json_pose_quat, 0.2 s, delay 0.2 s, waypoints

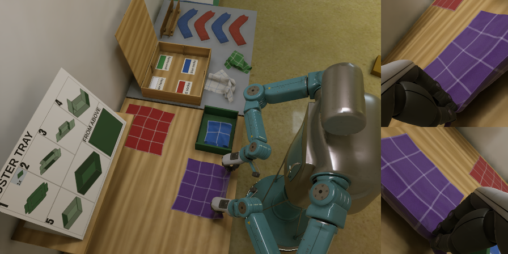R 395 86 64, -8 -1 -100, 100 4 -8, 0, tips 15 40 125, 21 49 125, 6 47 126. L 399 276 64, -7 0 -100, -99 9 7, 0, tips 13 -42 125, 21 -50 125, 5 -47 126. Base. Camera 437 618 1256, 13 -50 -85, -97 -25 0
{"right": {"position": [0.395, 0.086, 0.064], "rotation": [0.025, -0.694, -0.719, 0.029], "gripper": 0.000, "thumb": [0.015, 0.040, 0.125], "index": [0.021, 0.049, 0.125], "middle": [0.006, 0.047, 0.126]}, "left": {"position": [0.399, 0.276, 0.064], "rotation": [0.024, 0.673, -0.739, -0.023], "gripper": 0.000, "thumb": [0.013, -0.042, 0.125], "index": [0.021, -0.050, 0.125], "middle": [0.005, -0.047, 0.126]}, "base": [0.000, 0.000, 0.000]}

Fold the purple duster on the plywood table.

{"right": {"position": [0.422, 0.085, 0.088], "rotation": [0.034, -0.695, -0.717, 0.038], "thumb": [0.018, 0.072, 0.110], "index": [0.019, 0.029, 0.115], "middle": [0.005, 0.037, 0.119]}, "left": {"position": [0.430, 0.276, 0.088], "rotation": [0.034, 0.683, -0.729, -0.038], "thumb": [0.019, -0.072, 0.111], "index": [0.019, -0.031, 0.116], "middle": [0.005, -0.037, 0.120]}}
